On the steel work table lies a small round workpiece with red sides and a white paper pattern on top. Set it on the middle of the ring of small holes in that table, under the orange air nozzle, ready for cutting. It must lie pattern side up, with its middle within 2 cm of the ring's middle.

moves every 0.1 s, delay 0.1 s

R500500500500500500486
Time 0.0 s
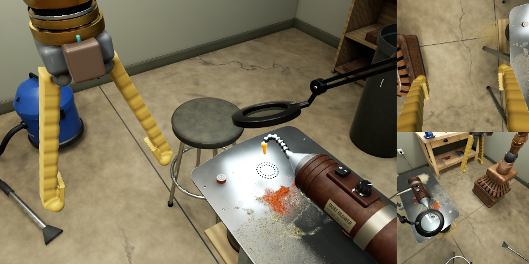C541 R468590331500600500586500551140

R502501502503501501500
R504503505506502502472
R507506509510503504500
R510508512514504506460
R512510514517505506500
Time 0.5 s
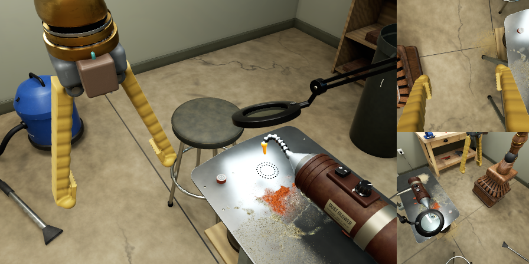C541 R470592334495599511588499548127

R512510515518506505461
R512510514517507504500
R512510514517508504465
R512511515517508504500
R513512515516508503469
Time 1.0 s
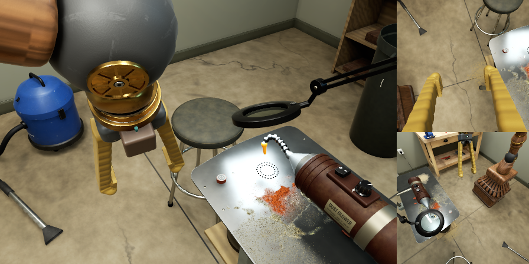C541 R477598342490590543594494535083

R514512514516510503500
R513512515516511503476
R514512515515511502500
R515513516514512502500
R515514516513513502500
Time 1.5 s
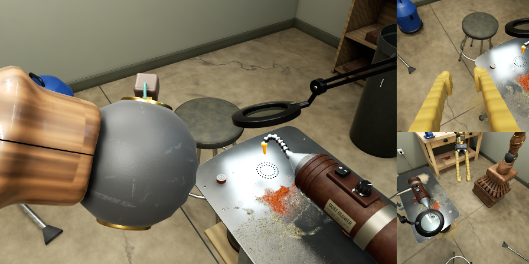C541 R485605350496573569599492514045

R515515516512514501500
R516516516511515501500
R517517517510516501500
R518518518509517500500
R518519518508517500500
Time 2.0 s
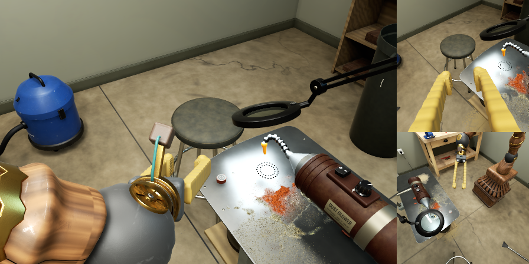C541 R493614359513558580599495488045

R519521519506518500500
R520522519504519501500
R518521518502517501500
R515518515501515501500
R511514512500512501500
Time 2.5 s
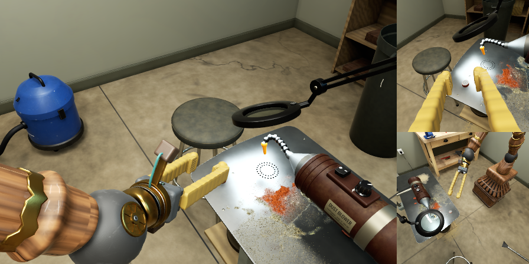C541 R504625369539551577590499456045

R508509509500508501500
R505505505500505500500
hold
hold
hold
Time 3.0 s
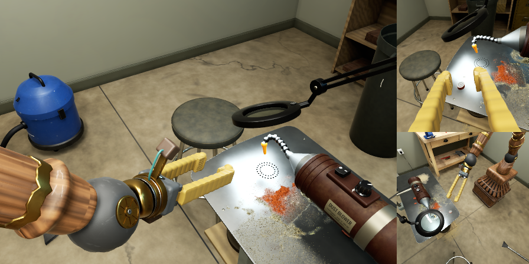C541 R508630373548552571583500444045

hold
R502508506
R504517512
R506525517
R508528520
R508531522
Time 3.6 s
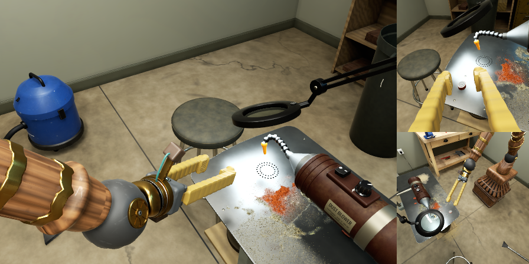C541 R510637377548552571583500444045

R508530521
R507526517
R507520513
R505514508
R503509505
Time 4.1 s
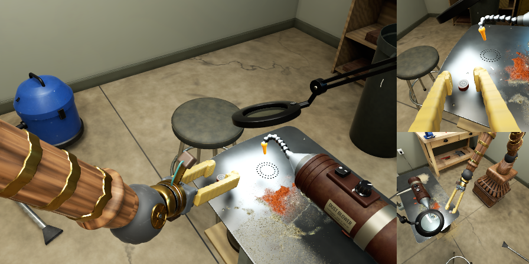C541 R515653388548552571583500444045

R501505503
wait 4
R500499500500500500460
R500499500500500500460
R500500500500500500460
hold
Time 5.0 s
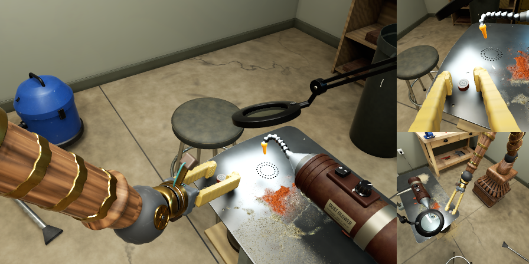C541 R515655389548552571583500444045

R500499500500500500460
R500499500500500500463
hold
hold
hold
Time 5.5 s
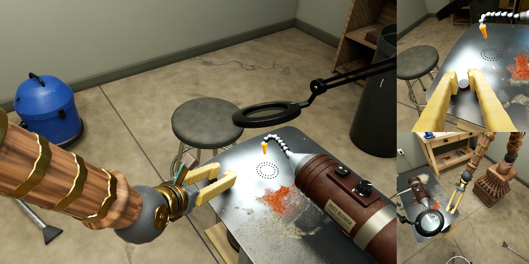C541 R515655389548552571583500444022

hold
hold
hold
R500498500
R500495500
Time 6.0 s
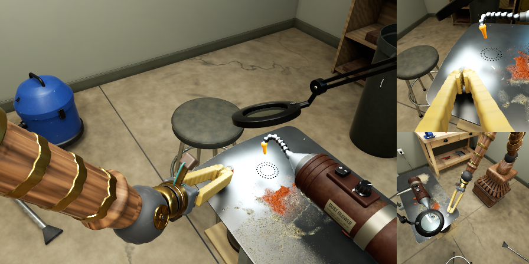C541 R515655389548552571583500444000

R500494500
hold
R500499500
R500500500500500500540
R500500500500500500540
R500500500500500500540
R500499500500500500540
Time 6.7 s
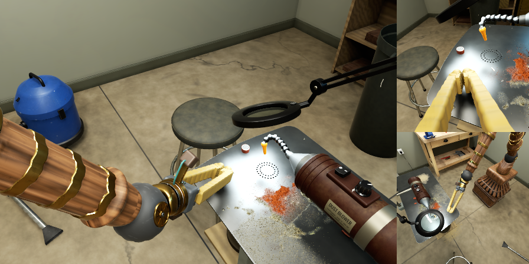C541 R515653389548552571583500444000

R500499500500500500540
R500500500500500500540
R500500500500500500535
hold
hold
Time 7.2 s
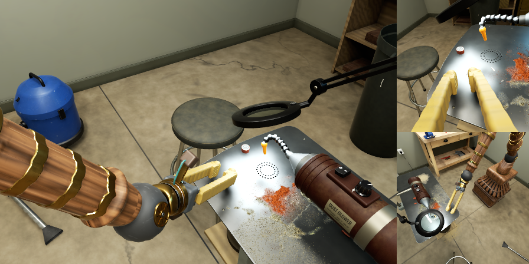C541 R515653389548552571583500444027

hold
hold
R503499505
R507499511
R511499517
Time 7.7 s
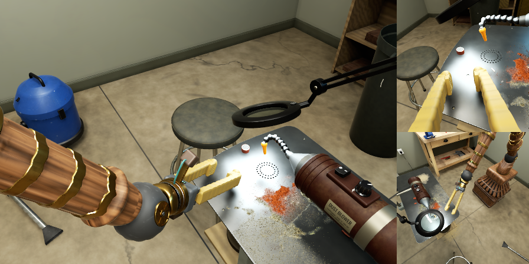C541 R516653390548552571583500444045

R514499520
R515499522
R515499523
R515501523
R515501523
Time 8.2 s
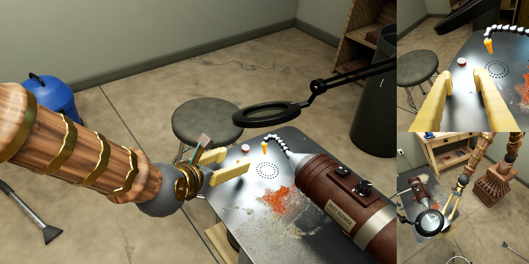C541 R523653401548552571583500444045

R515502523
R515503522
R513503519
R511503515
R508502511
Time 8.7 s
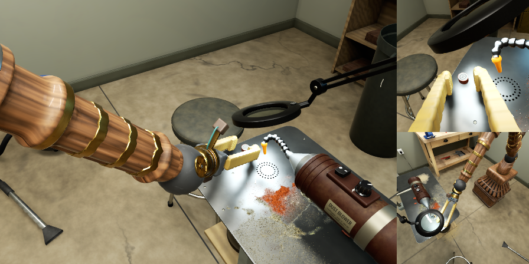C541 R531655413548552571583500444045

R505501507
R502500503
hold
R500500500
hold
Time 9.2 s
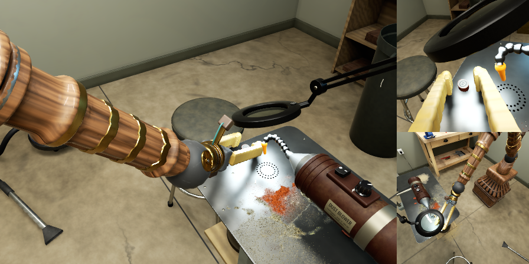C541 R534655417548552571583500444045

R500500500500500500460
R500499500500500500460
R500499500500500500460
hold
hold
R500500500501500500462
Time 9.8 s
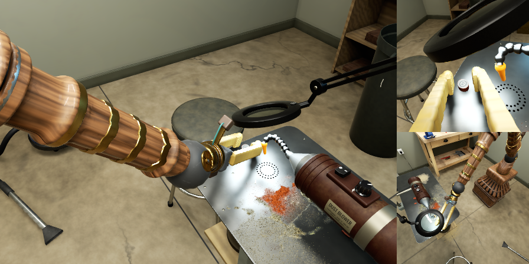C541 R534655417548552571583500444034

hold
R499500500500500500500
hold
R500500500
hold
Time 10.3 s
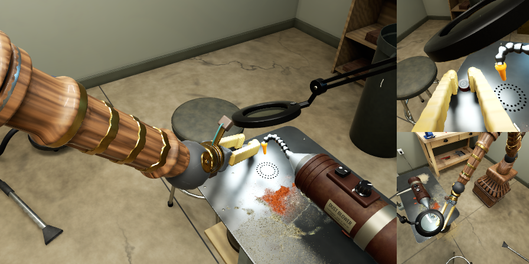C541 R534655417548551571583500444021

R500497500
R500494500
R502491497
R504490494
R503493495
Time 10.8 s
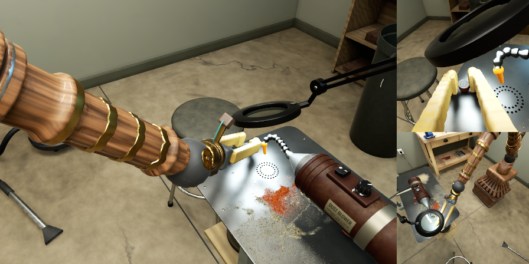C541 R535653416548551571583500444021

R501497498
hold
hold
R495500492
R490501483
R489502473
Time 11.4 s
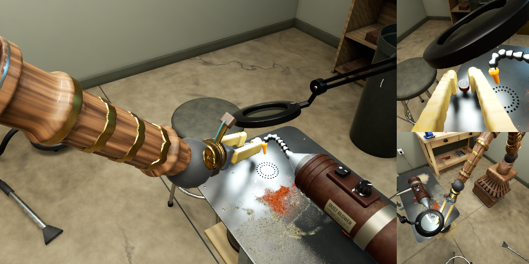C541 R534652414548551571583500444023

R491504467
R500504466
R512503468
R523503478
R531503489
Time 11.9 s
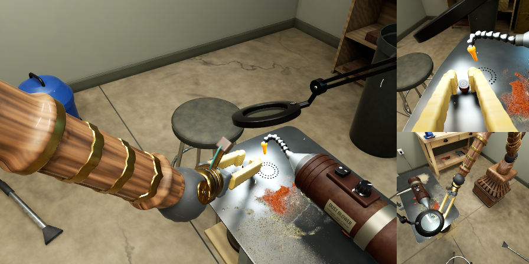C541 R533653397548551571583500444022

R528504501
R521503508
R513502510
R507501507
R503501504
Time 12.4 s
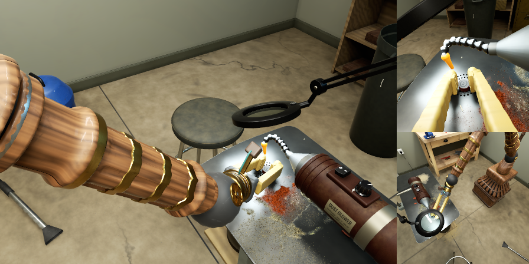C541 R546655397548552571583500444021

hold
hold
hold
R500500500500500500524
hold
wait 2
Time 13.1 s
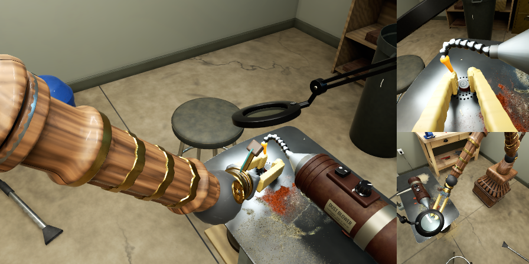C541 R547655398548551571583500444021

hold
hold
hold
hold
R498499497
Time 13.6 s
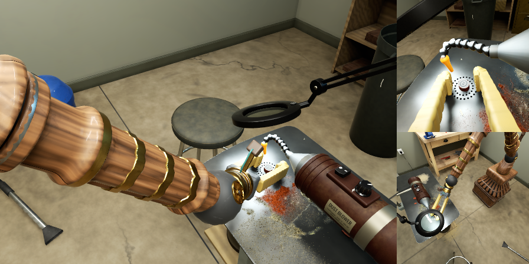C541 R547655398548551571583500444045

R495497492
R490494485
R486489479
R482483473
R479477470
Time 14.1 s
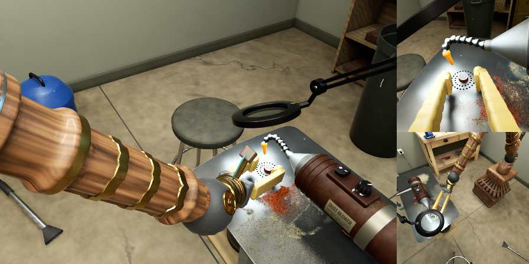C541 R542652390548551571583500444045

R479470469
R480466470
R484469475
R488475483
R493484490
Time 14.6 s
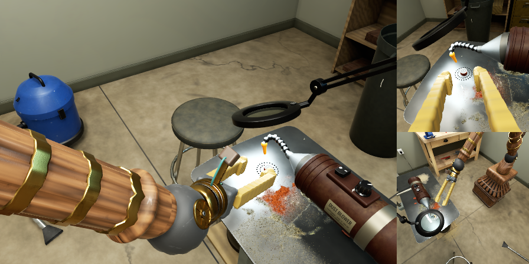C541 R531636375548551571583500444045

R497493496
hold
hold
hold
hold
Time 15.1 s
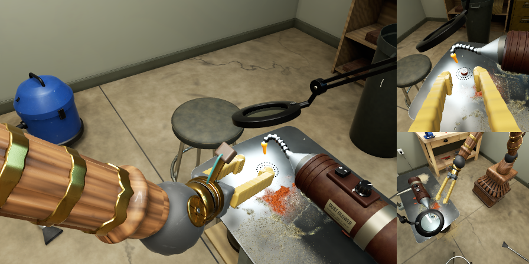C541 R530633373548551571583500444045

hold
hold
hold
hold
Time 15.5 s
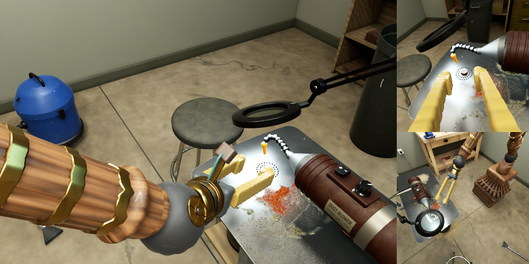C541 R530633373548551571583500444045

R500499500
done
